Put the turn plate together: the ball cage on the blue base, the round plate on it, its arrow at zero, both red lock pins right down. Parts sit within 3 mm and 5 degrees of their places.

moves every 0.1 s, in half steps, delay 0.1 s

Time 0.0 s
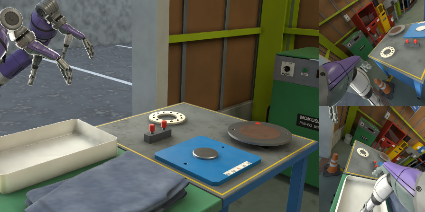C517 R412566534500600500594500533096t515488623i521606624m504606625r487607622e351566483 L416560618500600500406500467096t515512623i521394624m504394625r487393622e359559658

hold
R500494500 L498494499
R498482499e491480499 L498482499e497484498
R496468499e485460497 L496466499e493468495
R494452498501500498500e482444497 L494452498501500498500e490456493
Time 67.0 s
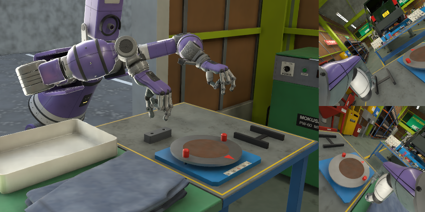C517 R501585506501600498587498450018t515524624i515571626m506543574r490540566e407559512 L564587583530591472433541562000t522456580i517451625m506456575r489429621e531554688

hold
hold
hold
hold
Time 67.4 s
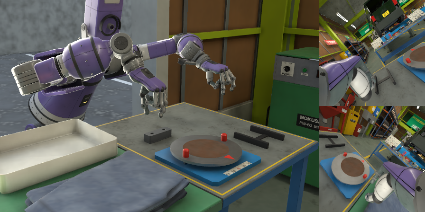C517 R498583507500600498587499450018t515524624i515571626m506543574r490540566e405559512 L564587583530591472433541562000t522456580i517451625m506456575r489429621e531554688

hold
hold
hold
hold
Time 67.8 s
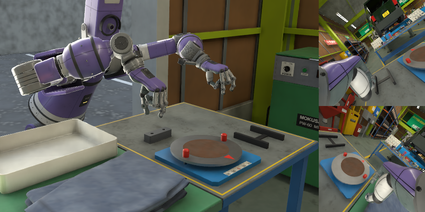C517 R498583507500600498587499450018t515524624i515571626m506543574r490540566e405559512 L564587583530591472433541562000t522456580i517451625m506456575r489429621e531554688

hold
hold
hold
hold
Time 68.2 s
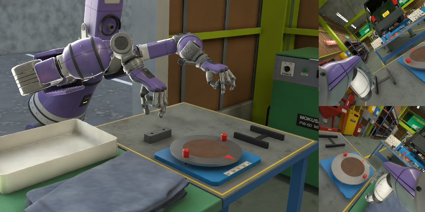C517 R498583507500600498587499450018t515524624i515571626m506543574r490540566e405559512 L564587583530591472433541562000t522456580i517451625m506456575r489429621e531554688

done
